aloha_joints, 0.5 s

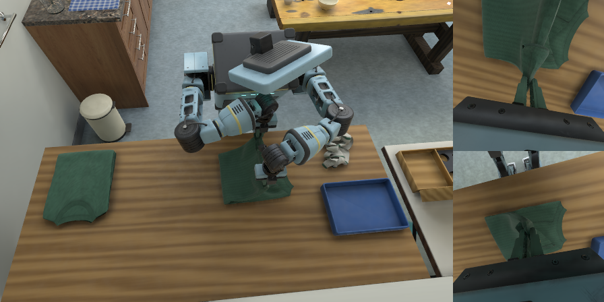R joints 126 10 -76 120 103 -99 111, 318 9 198, 0 0 -100, -1 100 0, 8. L joints 132 8 -91 74 102 -95 66, 543 0 196, -1 1 -100, 0 100 1, 8. Torso joints 372. Base. Camera 936 -206 1172, -49 5 -87, 10 100 1
[2.311, 0.138, -1.590, 1.292, 1.787, -1.651, 1.159, 0.07, 2.205, 0.181, -1.332, 2.089, 1.800, -1.735, 1.935, 0.08, 0.372, 0.000, 0.000, 0.000]

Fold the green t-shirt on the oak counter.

[2.295, 0.177, -1.588, 1.339, 1.775, -1.625, 1.166, 0.04, 2.195, 0.153, -1.355, 2.072, 1.781, -1.731, 1.941, 0.04, 0.372, 0.000, 0.000, 0.000]
